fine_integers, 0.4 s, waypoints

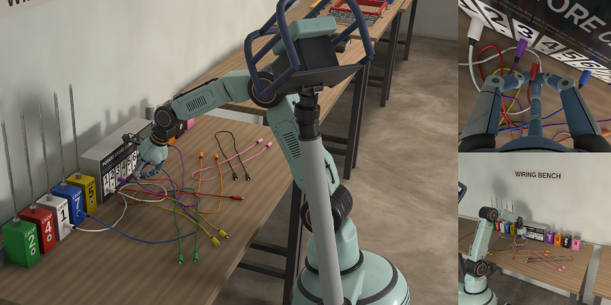R 576 -39 49, 43 -1 -90, -10 -99 -4, 4, tips 0 -17 145, 8 5 146, -2 5 141. Base. Camera -301 1491 1005, 32 -84 -45, -93 -37 3
57596,-3883,4862,-30417,1589,-6942,437,0,-1653,14511,752,472,14551,-249,450,14103,0,0,0

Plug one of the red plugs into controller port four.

58813,-3773,4592,-30175,3407,-6196,1214,0,475,13300,-1853,-1046,12340,1372,-847,12691,-35,19,0
